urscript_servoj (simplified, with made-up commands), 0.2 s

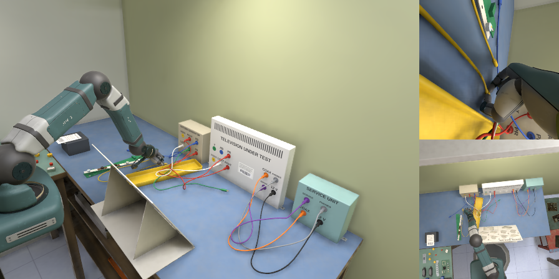R joints -20 57 99 -29 -55, 680 202 2, 57 -32 -76, 49 87 0, 0, tips 18 35 106, 19 56 108, 7 44 65. Torso joints 623. Base. Camera 16 -795 720, 63 65 -43, 73 -68 5
servoj([-0.3440, 0.9996, 1.7197, -0.4986, -0.9642])
rq_move(255)
set_thumb([0.018, 0.035, 0.106])
set_index([0.019, 0.056, 0.108])
set_middle([0.007, 0.044, 0.065])
set_torso([0.623])
set_base([0.000, 0.000, 0.0000])

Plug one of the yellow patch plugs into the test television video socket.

servoj([-0.3475, 0.9463, 1.7475, -0.4703, -0.9743])
set_thumb([0.019, 0.045, 0.101])
set_index([0.021, 0.046, 0.102])
set_middle([0.007, 0.044, 0.063])
